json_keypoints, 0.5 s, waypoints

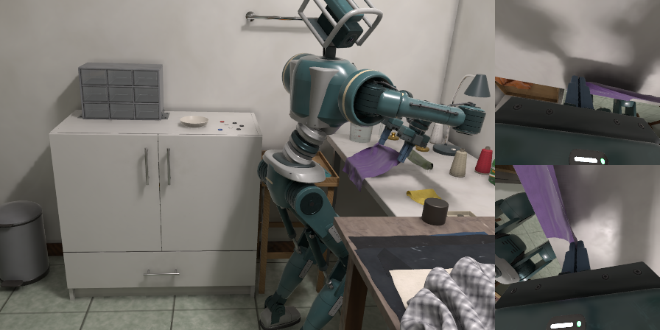R 353 -74 841, -33 10 -94, 90 -28 -34, 2. L 417 135 840, -32 9 -94, -30 -95 1, 2. Base. Camera -842 -1400 1416, 36 87 -35, 93 -37 4
{"right": {"points": [391.9, -86.2, 954.0, 343.1, -71.1, 844.9, 362.6, -77.2, 837.5]}, "left": {"points": [455.5, 124.0, 952.9, 413.6, 124.6, 840.0, 420.0, 145.3, 839.8]}, "base": [0.0, 0.0, 0.000]}

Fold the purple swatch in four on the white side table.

{"right": {"points": [438.1, -100.0, 928.0, 385.7, -84.6, 820.8, 403.3, -90.3, 813.2]}, "left": {"points": [502.2, 110.6, 926.4, 455.8, 113.5, 815.3, 462.0, 133.3, 815.1]}, "base": [-0.1, 0.0, 0.000]}
